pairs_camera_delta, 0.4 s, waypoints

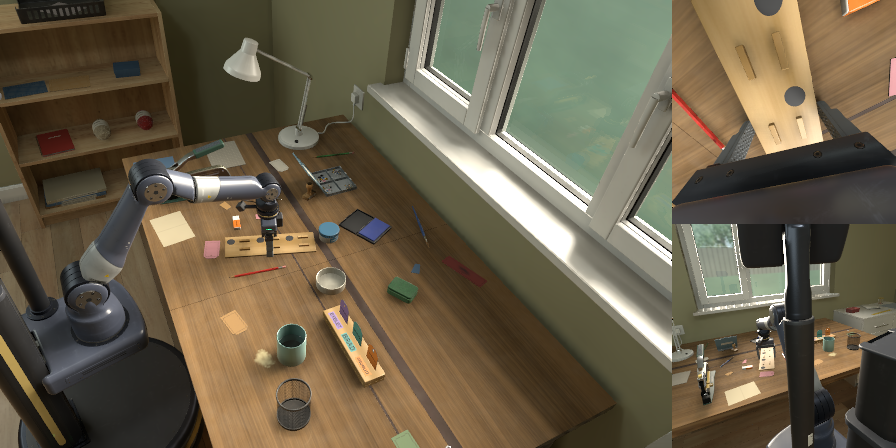R -217 60 1677, -6 76 65, -16 -65 74, 92. Base. Camera 1929, 5 -75 -66

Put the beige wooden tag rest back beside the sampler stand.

position x=+0 y=-2 z=-1 rotation rx=+0.0 ry=-0.1 rz=+0.0 grip=-11 | base forward=+0 left=+0 turn_left=+0.0
